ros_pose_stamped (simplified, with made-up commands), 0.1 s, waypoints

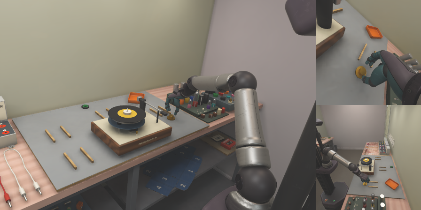R 689 -273 61, 0 0 -100, 100 -2 0, 40, tips 15 19 124, 24 73 125, 7 76 125, -10 40 63, -21 39 57. Base. Camera -126 645 637, 65 -64 -41, -66 -74 11
pose: {position: {x: 0.6894, y: -0.2726, z: 0.0609}, orientation: {x: 0.716, y: 0.699, z: 0.001, w: 0.001}}
gripper: {position: 0.0403}
thumb: {thumb_x: 0.0149, thumb_y: 0.0192, thumb_z: 0.1238}
index: {index_x: 0.0239, index_y: 0.0733, index_z: 0.1249}
middle: {middle_x: 0.0066, middle_y: 0.0757, middle_z: 0.1247}
ring: {ring_x: -0.0099, ring_y: 0.0400, ring_z: 0.0632}
little: {little_x: -0.0213, little_y: 0.0394, little_z: 0.0568}
base: {forward: 0.0000, left: 0.0000, turn_left: 0.000}

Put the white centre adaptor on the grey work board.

pose: {position: {x: 0.6895, y: -0.2723, z: 0.0773}, orientation: {x: 0.714, y: 0.700, z: 0.001, w: 0.001}}
gripper: {position: 0.0397}
thumb: {thumb_x: 0.0151, thumb_y: 0.0193, thumb_z: 0.1239}
index: {index_x: 0.0239, index_y: 0.0743, index_z: 0.1249}
middle: {middle_x: 0.0064, middle_y: 0.0743, middle_z: 0.1251}
ring: {ring_x: -0.0101, ring_y: 0.0399, ring_z: 0.0650}
little: {little_x: -0.0215, little_y: 0.0394, little_z: 0.0597}
base: {forward: -0.0003, left: 0.0006, turn_left: 0.000}
